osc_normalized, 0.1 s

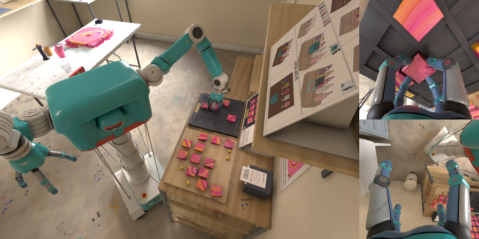R 342 -242 1268, 0 1 -100, 0 100 1, 126, tips 0 -73 123, 72 0 123, 0 72 123, -72 0 123. L 173 624 889, -2 -5 -100, 81 58 -5, 45, tips 0 29 123, 29 0 123, 0 -30 123, -29 0 123. Base. Camera 775 -26 1781, -55 33 -76, 56 83 -4

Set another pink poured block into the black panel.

[0.000, 0.000, 0.000, 0.000, 0.000, 0.000, -1.00, 0.000, 0.000, 0.000, 0.000, 0.000, 0.000, 0.000, 0.000, 0.000, 0.000, 0.000, 0.000, 0.000, 0.004, -0.009, 0.000, 0.000, 0.000, 0.52, 0.000, 0.000, 0.000, 0.000, 0.000, 0.000, 0.000, 0.000, 0.000, 0.000, 0.000, 0.000, 0.000, 0.000, 0.000]
